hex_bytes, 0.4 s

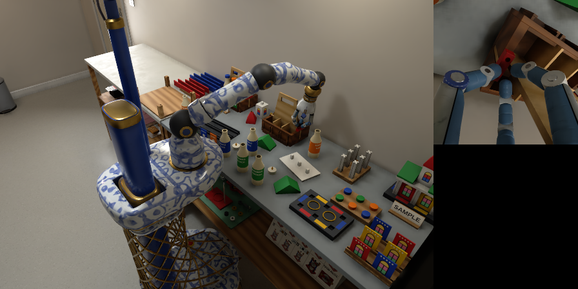R 375 843 1260, -12 98 14, -60 -19 78, 15, tips 0 -15 147, 14 8 147, -13 7 147. Base. Camera 947, -2 60 80, 100 4 0

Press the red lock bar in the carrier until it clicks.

800800800800800800FFF80084E8017BA7D58028427D5802800800800
